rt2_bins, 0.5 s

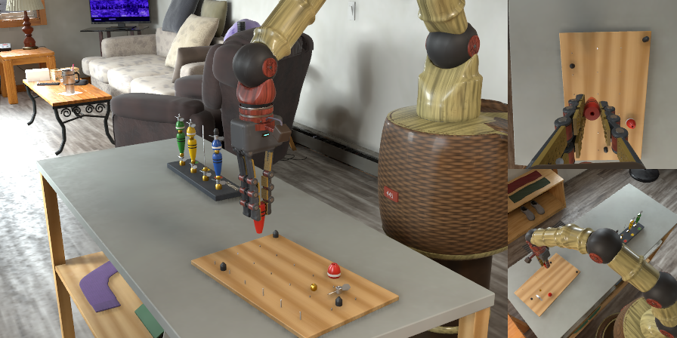R 679 238 157, 0 0 -100, -97 -24 0, 22. Base. Camera 1149 1339 628, -37 -88 -31, -92 39 -3

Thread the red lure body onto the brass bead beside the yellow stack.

0 115 38 151 128 128 128 255 128 128 128
